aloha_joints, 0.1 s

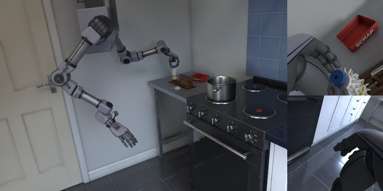R joints -52 6 103 113 24 -65, 116 -286 757, 31 9 -95, 66 -74 15, 96, tips 15 -12 123, 26 105 124, 5 106 125, -16 106 122, -40 102 103. L joints 9 33 93 17 -69 26, 523 504 1001, -1 1 -100, -92 -39 0, 37, tips 15 -21 125, 23 -73 125, 5 -72 126, -11 -40 66, -27 -38 59. Torso joints 598. Camera 246 -1554 1476, -1 94 -33, 99 -3 -10
[0.164, 0.570, 1.632, 0.294, -1.208, 0.450, 0.38, 0.015, -0.021, 0.125, 0.023, -0.073, 0.125, 0.005, -0.072, 0.126, -0.011, -0.040, 0.066, -0.027, -0.038, 0.059, -0.900, 0.105, 1.802, 1.973, 0.425, -1.128, 1.00, 0.015, -0.012, 0.123, 0.026, 0.105, 0.124, 0.005, 0.106, 0.125, -0.016, 0.106, 0.122, -0.040, 0.102, 0.103, 0.598]

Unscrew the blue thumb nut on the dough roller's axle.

[0.169, 0.711, 1.587, 0.760, -1.115, -0.087, 0.38, 0.015, -0.021, 0.125, 0.023, -0.072, 0.125, 0.005, -0.072, 0.125, -0.011, -0.040, 0.066, -0.027, -0.038, 0.059, -0.899, 0.105, 1.802, 1.972, 0.426, -1.129, 1.00, 0.015, -0.012, 0.123, 0.026, 0.105, 0.124, 0.005, 0.106, 0.125, -0.016, 0.106, 0.122, -0.040, 0.102, 0.103, 0.598]
